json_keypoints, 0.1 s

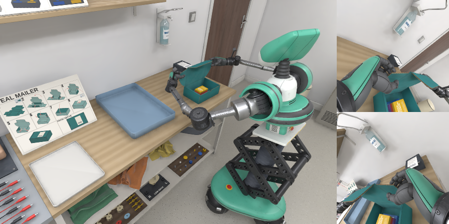R 657 -151 964, 5 98 -19, 100 -5 0, 26, tips 15 27 124, 21 67 125, 4 68 125, -12 68 121, -28 70 110. L 657 158 966, -4 -98 -18, -100 4 1, 25, tips 16 -29 123, 21 -67 125, 4 -70 124, -12 -68 122, -28 -70 110. Base. Camera -244 1136 1643, 57 -55 -61, -66 -75 5
{"right": {"points": [651.1, -268.9, 986.0, 633.7, -150.1, 963.7, 679.4, -152.2, 963.7], "thumb": [15.1, 26.7, 124.5], "index": [21.0, 66.8, 125.4], "middle": [3.8, 68.0, 125.3], "ring": [-12.0, 68.0, 121.5], "little": [-27.6, 69.9, 109.5]}, "left": {"points": [662.3, 276.2, 986.9, 635.1, 159.1, 965.7, 679.8, 157.3, 965.4], "thumb": [15.6, -28.6, 123.1], "index": [21.0, -66.8, 124.7], "middle": [4.0, -69.9, 124.4], "ring": [-12.2, -68.1, 121.9], "little": [-27.9, -70.0, 109.5]}, "base": [0.0, 0.0, 0.000]}

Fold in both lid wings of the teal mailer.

{"right": {"points": [650.7, -268.0, 986.8, 637.7, -149.4, 964.3, 675.0, -151.2, 964.4], "thumb": [15.1, 31.1, 124.4], "index": [21.1, 61.4, 125.5], "middle": [3.8, 63.0, 125.3], "ring": [-12.6, 63.4, 121.4], "little": [-27.6, 64.4, 109.5]}, "left": {"points": [662.4, 275.4, 987.3, 636.8, 158.2, 966.1, 678.8, 156.6, 965.8], "thumb": [15.0, -28.9, 124.8], "index": [21.0, -63.6, 125.9], "middle": [4.0, -67.2, 125.3], "ring": [-12.2, -62.2, 121.8], "little": [-27.9, -64.8, 109.5]}}
